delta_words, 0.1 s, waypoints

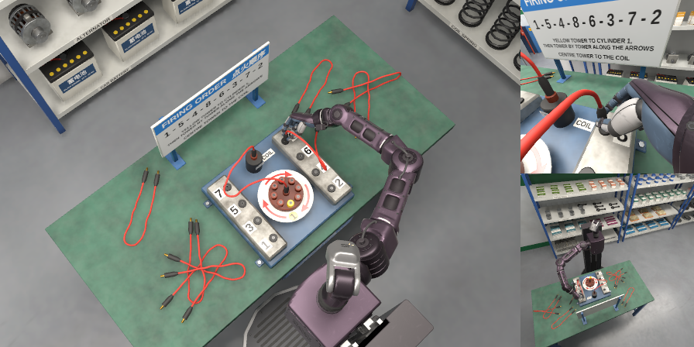R 104 1630 793, -52 72 -45, -66 0 75, 3, tips 14 29 104, 13 50 105, 6 38 52, -9 36 47, -18 35 43. Base. Camera 1744, 1 93 38, 100 -1 0

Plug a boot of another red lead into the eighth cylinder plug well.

R down 9 close 3t505528487i506473486m500500500r500500500l501499501 B500500500
